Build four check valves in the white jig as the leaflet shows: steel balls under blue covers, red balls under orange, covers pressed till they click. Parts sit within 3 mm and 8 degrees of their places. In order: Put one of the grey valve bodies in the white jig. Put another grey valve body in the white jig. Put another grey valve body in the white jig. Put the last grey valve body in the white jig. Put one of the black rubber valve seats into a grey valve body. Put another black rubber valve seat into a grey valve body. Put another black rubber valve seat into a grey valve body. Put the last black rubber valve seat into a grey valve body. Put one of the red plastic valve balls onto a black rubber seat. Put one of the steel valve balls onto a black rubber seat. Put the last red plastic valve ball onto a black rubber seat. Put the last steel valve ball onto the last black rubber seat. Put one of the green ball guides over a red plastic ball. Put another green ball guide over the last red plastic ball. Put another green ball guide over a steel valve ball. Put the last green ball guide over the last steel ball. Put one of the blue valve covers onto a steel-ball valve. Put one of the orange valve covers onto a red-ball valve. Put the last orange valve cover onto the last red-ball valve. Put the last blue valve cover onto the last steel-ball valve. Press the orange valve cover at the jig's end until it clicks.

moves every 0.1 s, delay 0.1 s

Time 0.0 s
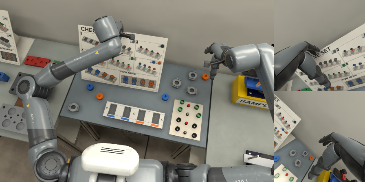C566 R571681361500600500504500600096t517487622i529606624m506607625r482607621e599651255 L477687395500600501495501400096t517513622i529394623m506393625r482393621e402679331

hold
R500498500 L500499500
R500495500e500495500 L500495500e500495500
R500490500e501490500 L500489500e500489500
R500485499e501484500 L500484499e500484500
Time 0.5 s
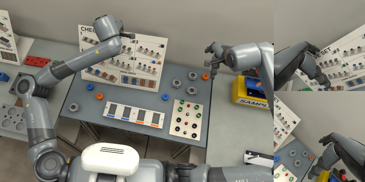C566 R571679361500600500504500600096t517487622i529606624m506607625r482607621e599650255 L477685395500600501495501400096t517513622i529394623m506393625r482393621e402678331

R500480499e500480500 L500481499e499480500
R499476500e499477500 L500476500e500478500
R499472500e497475500 L499472500e502476500
R500475500e498477500 L499475500e501478500
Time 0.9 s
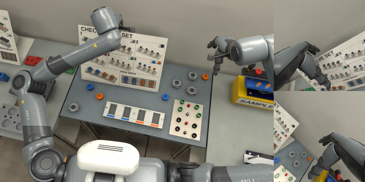C566 R571670361500600500504500600096t517487622i529606624m506607625r482607621e599641255 L477675395500600501495501400096t517513622i529394623m506393625r482393621e402669331

R500479500e500479500 L500479500e500479500
R500480500e501479500 L501480500e500479500
R500478500e500478500 L500478500e500478500
R500479500e500479500 L500479500e500479500
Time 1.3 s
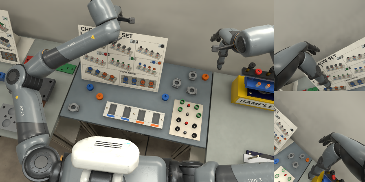C566 R571660361500600500504500600096t517487622i529606623m506607625r482607621e599631255 L477666395500600501495501400096t517513622i529394623m506393625r482393621e403660331

R500479499e500479500 L500479499e500479500
R500478500e500479500 L500478499e500479500
R500480500e500480500 L500479500e500480500
R500480500e500480500 L500480500e500480500
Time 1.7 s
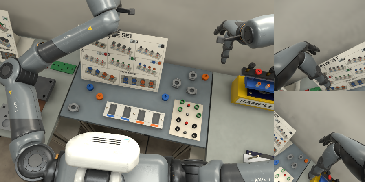C566 R571650361500600500504500600096t517487622i529606623m506607625r482607621e599622255 L477656395500600501495501400096t517513622i529394623m506393625r482393621e403650331

R500479500e500479500 L500479500e500479500
R500479500e500479500 L499479500e500479500
R499480499e500480500 L499480500e500480500
R500481499e500480500 L500481500e500480500
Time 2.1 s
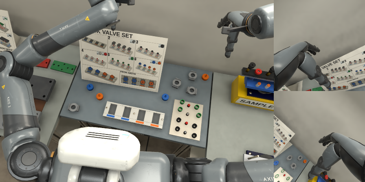C566 R571641361500600500504500600096t517487622i529606623m506607625r482607621e599613255 L477647395500600501495501400096t517513622i529394623m506393625r482393621e403641331

R500480500e500480500 L500480500e500480500
R500480500e500480500 L500480500e500480500
R500480500e500480500 L500480500e500480500
R500480500e500480500 L500480500e500480500
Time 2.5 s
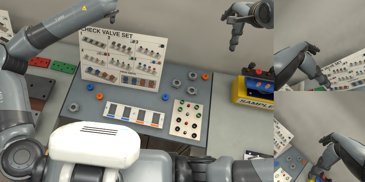C566 R571633361500600500504500600096t517487622i529606623m506607625r482607621e599604255 L477639395500600501495501400096t517513622i529394623m506393625r482393621e403632331

R500482500e501481500 L500482499e499481500
R500486500e503484500 L500486499e498483500
R499491500e502490500 L500492500e498489500
hold
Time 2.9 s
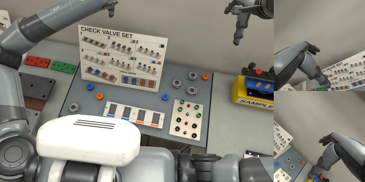C566 R571626361500600500504500600096t517487622i529606623m506607625r482607621e599596255 L477632395500600501495501400096t517513622i529394623m506393625r482393621e402624331

hold
hold
hold
hold
B500500502
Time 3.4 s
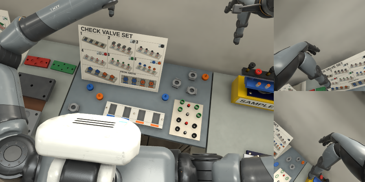C566 R571625361500600500504500600096t517487622i529606623m506607625r482607621e599595255 L477632395500600501495501400096t517513622i529394623m506393625r482393621e402623331

B500500512
B500500529
L497499501 B500500547
R496499501 L495500501 B500500558
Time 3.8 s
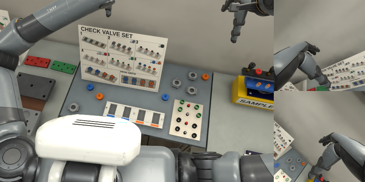C566 R568625364500600500501500600096t517487622i529606623m506607625r482607621e599595259 L472631394500600501498501400096t517513622i529394623m506393625r482393621e399623328

R495499501 B500500562
L497500499 B500500557
B500500545
B500500527
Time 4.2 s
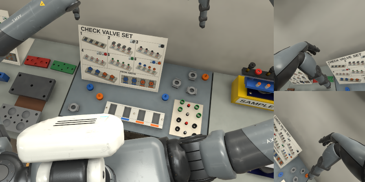C566 R542625378501600500483500599096t517487622i529606623m506607625r482607621e593595280 L443632391500600501516501401096t517513622i529394623m506393625r482393621e384623312

R505500499 L505499500
L505499501
hold
hold
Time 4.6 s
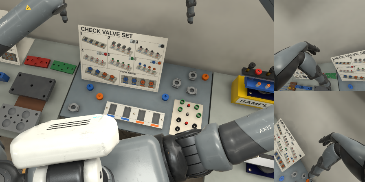C566 R536625380500600500478500598096t517487622i529606623m506607625r482607621e591595285 L436631388500600501521501402096t517513622i529394623m506393625r482393621e381623307

hold
R498499499 L498500499
hold
hold
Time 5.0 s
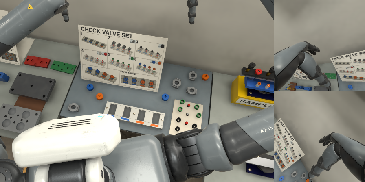C566 R537625380500600500479500598096t517487622i529606623m506607625r482607621e591595285 L437631389500600501520501402096t517513622i529394623m506393625r482393621e381623308

hold
hold
hold
Rr500497501
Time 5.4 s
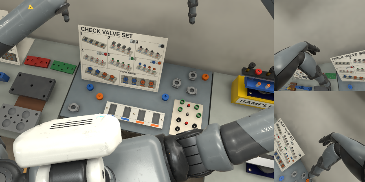C566 R537625380500600500479500598096t517487622i529606623m506607625r482607621e591595285 L437631389500600501520501402096t517513622i529394623m506393625r482393621e381623308

Rr502477499
Rr505443481
Rr505439456
Rr503459450
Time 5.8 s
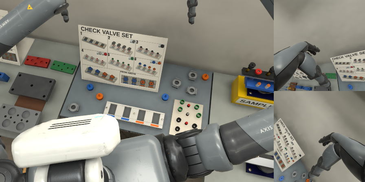C566 R537625380500600500479500598096t517487622i529606623m506607625r484581620e591595285 L437631389500600501521501402096t517513622i529394623m506393625r482393621e381623308

hold
hold
Rr500500494
Rr500500496
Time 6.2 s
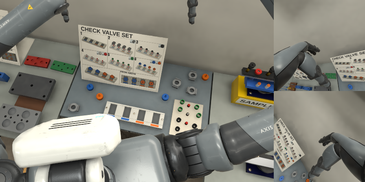C566 R537625380500600500479500598096t517487622i529606623m506607625r487540571e591595285 L437631389500600501521501402096t517513622i529394623m506393625r482393621e381623308

R499501500500501501500
R495504500499502505500
R491507500497503509500
R487510500496505512500
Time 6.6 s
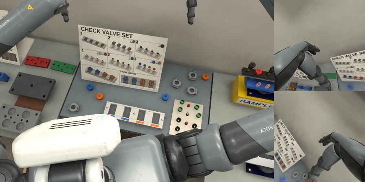C566 R536626380497600500480500598096t517487622i529606623m506607625r487540567e591596285 L437631389500600501521501402096t517513622i529394623m506393625r482393621e381623308

R483512500495507516500
R480513501493510521500
R478513501491512525500
R476513500489514528500
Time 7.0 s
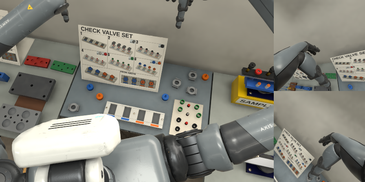C566 R528631380473596493490504599096t517487622i529606623m506607625r487540567e593599287 L437631389500600501521501402096t517513622i529394623m506393625r482393621e381623308

R475513500486517531500
R476511502482520534500
R478509503479522536500e507520502
R482508505475524539500
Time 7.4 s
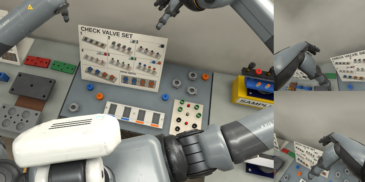C566 R517635380436576487506521597096t517487622i529606623m506607625r487540567e596607289 L437631389500600501521501402096t517513622i529394623m506393625r482393621e381623308

R488507507472526541500
R495506510469528542500e509529497
R503509513465530543500e508525493
R511513515461531544500e507528492
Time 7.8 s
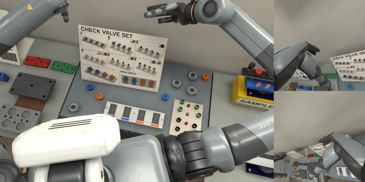C566 R508636384401515503513570570096t517487622i529606623m506607625r487540567e600618288 L437631389500600501521501402096t517513622i529394623m506393625r482393621e381623308

R518518516459532545500e507530489
R525525516457533546500
R531534513455533547500
R536541509455533547500
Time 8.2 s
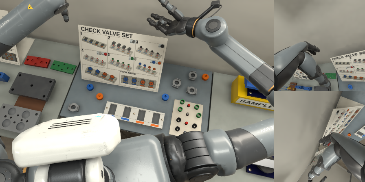C566 R517642392423469556474595518096t517487622i529606623m506607625r487540567e603630284 L437631389500600501521501402096t517513622i529394623m506393625r482393621e381623308

R539548503455533547500
R540553497456534547500
R541556492459536546500
R541557486462538544500
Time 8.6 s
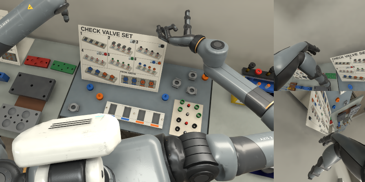C566 R535663396483489598416554491096t517487622i529606623m506607625r487540567e604641274 L437631389500600501521501402096t517513622i529394623m506393625r482393621e381623308

R540558479464538542500e497522472
R536556472467538540500e496516473
R531554467469538537500e495515472
R524550463472537535500e493514473
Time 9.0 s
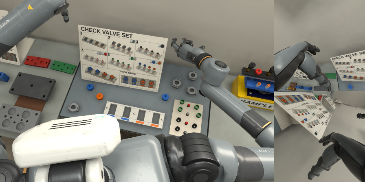C566 R555691387527547584405497532096t517487622i529606623m506607625r487540567e603651262 L437631389500600501521501402096t517513622i529394623m506393625r482393621e381623308

R519545460474536532500e492512474
R515540460477534528500e492510475
R510535461479531524500e493508477
R507530464482529521500e493507480
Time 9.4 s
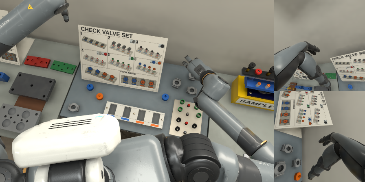C566 R564713368527587541444480580096t517487622i529606623m506607625r487540567e599657250 L437631389500600501521501402096t517513622i529394623m506393625r482393621e381623308

R505525467484526518500e493505483
R503520471487522515500e494503485
R501515476489518511500
R501512481491514508500
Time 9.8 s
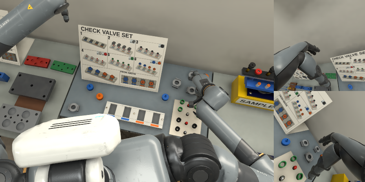C566 R566724353509599511484491598096t517487622i529606623m506607625r487540567e596659242 L437631389500600501521501402096t517513622i529394623m506393625r482393621e381623308

R501508487494510506500
R500504492497505504500
hold
R500500499499500500500
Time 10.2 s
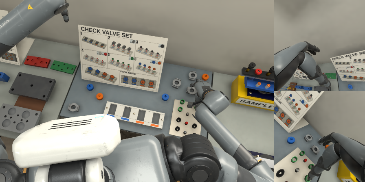C566 R566728346500600501500499600096t517487622i529606623m506607625r487540567e594661238 L437631389500600501521501402096t517513622i529394623m506393625r482393621e381623308

hold
hold
R502506509500503500500t500502501i500498501m500498500
R504513520500506499500t500507502i499493501m500492500
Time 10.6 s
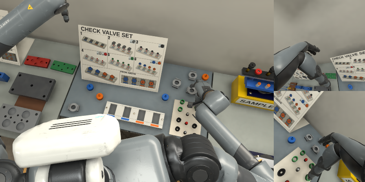C566 R566728346500600500501500600096t517487622i529606623m506607625r487540567e594661238 L437631389500600501521501402096t517513622i529394623m506393625r482393621e381623308

R506520531501509499500t500511502i499489501m500488500
R508525537501512500500t500510501i499488500m500488500
R508527536500512500500t500512500i499489500m500488500e488531532
R507527531500511499500t500510500i499488500m500488500e487526529
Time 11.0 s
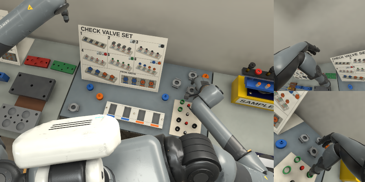C566 R567735356500600500511500599085t517495624i528597625m506598625r487540567e591672249 L437631388500600501521501402096t517513622i529394623m506393625r482393621e381623308

R504523520501508499500t500510500i499494500m500494500
R501517509501505500500t500505500i500495500m500495500
R500510502501503500500t500504500m500497500
Rt500503500i500497500
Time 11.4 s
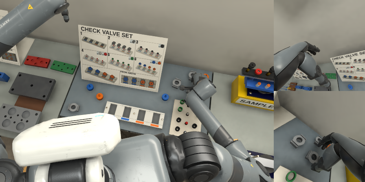C566 R569746367500600499525500597062t517507624i527585625m506586625r487540567e586681258 L437631389500600501521501402096t517513622i529394623m506393625r482393621e381623308

Rt500513499i499492500m500493499r500500498
Rt500501500i500499500m500499500r500501500
Ri500502500r500500501
Rr500500501
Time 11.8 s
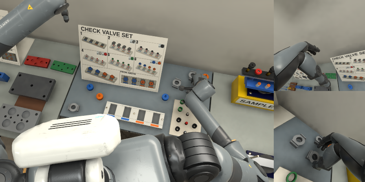C566 R569748367500600500527500596049t517515624i527580625m506581624r487540566e586682258 L437631389500600501521501402096t517513622i529394623m506393625r482393621e381623308

hold
Rm500501500
hold
hold
R500511499t500505500i500495500m500495500
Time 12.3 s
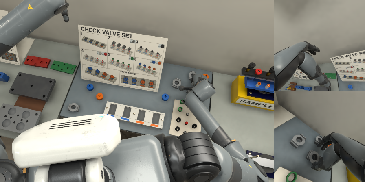C566 R569748367500600500527500596056t517511624i527583625m506583625r487540567e586682257 L437631389500600501521501402096t517513622i529394623m506393625r482393621e381623308

R499521499
R499516499m500495500
Rt500504500i500495500m500495500
R499500500t500504500i500495500m500495500
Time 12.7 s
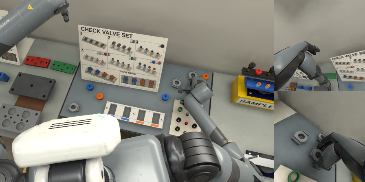C566 R569754367500600500526500596047t517515624i526579625m506578625r487540567e583684258 L437631389500600501521501402096t517513622i529394623m506393625r482393621e381623308

Ri500495500m500495500
Rt500504500i500495500m500495500
R500500500t500502500i500499500m500499500
Rt500507499i500497499m500498499r500500499
R500499500t501513498i500496499m500496498r500500497
